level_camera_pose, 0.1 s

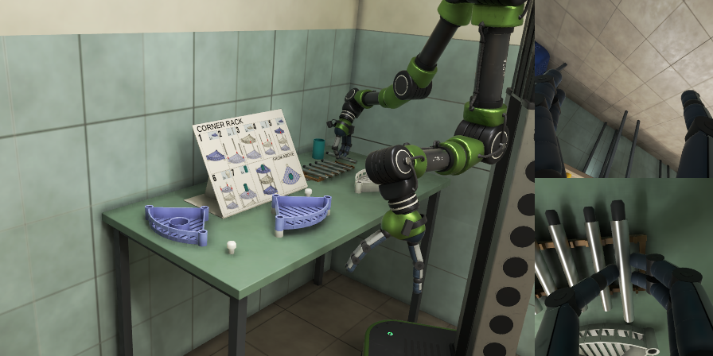R 331 610 2017, -3 100 1, 66 1 75, 9, tips 0 -13 144, 12 14 146, -12 13 146. L 277 547 950, -27 94 -19, 96 25 -13, 126, tips 0 75 145, 12 -74 147, -12 -74 147. Base. Camera 660, 2 34 94, 100 -5 0
R583652754497600501566501575009t500500500i500500500m500500500 L569637487473594481596525487126t500500500i500500500m500500500 B500500500

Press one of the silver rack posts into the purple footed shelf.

R576645745479598503555509583000t500522489i500481492m500481492
